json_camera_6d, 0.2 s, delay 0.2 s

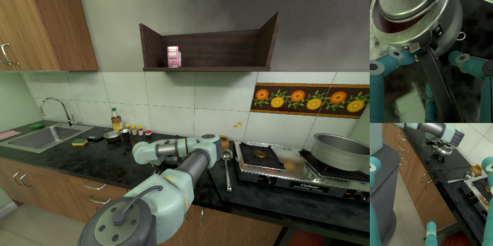R 316 203 61, -59 0 81, 80 -12 59, 142, tips 0 -82 147, 71 41 147, -71 41 147. L -123 212 739, 23 36 90, 95 12 -29, 55, tips 0 36 146, 30 -18 147, -31 -18 146. Camera 615, 0 -92 -40
{"right": {"position": [0.316, 0.203, 0.061], "rotation": [-0.098, -0.993, -0.066, 0.800, -0.118, 0.588], "gripper": 0.142, "thumb": [0.000, -0.082, 0.147], "index": [0.071, 0.041, 0.147], "middle": [-0.071, 0.041, 0.147]}, "left": {"position": [-0.123, 0.212, 0.739], "rotation": [0.214, -0.924, 0.317, 0.949, 0.120, -0.292], "gripper": 0.055, "thumb": [0.000, 0.036, 0.146], "index": [0.030, -0.018, 0.147], "middle": [-0.031, -0.018, 0.146]}}

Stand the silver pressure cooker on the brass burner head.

{"right": {"position": [0.316, 0.203, 0.061], "rotation": [-0.099, -0.993, -0.067, 0.800, -0.119, 0.588], "gripper": 0.142, "thumb": [0.000, -0.082, 0.147], "index": [0.071, 0.041, 0.147], "middle": [-0.071, 0.041, 0.147]}, "left": {"position": [-0.120, 0.229, 0.753], "rotation": [0.188, -0.957, 0.221, 0.949, 0.120, -0.291], "gripper": 0.055, "thumb": [0.000, 0.036, 0.146], "index": [0.030, -0.018, 0.147], "middle": [-0.031, -0.018, 0.146]}}
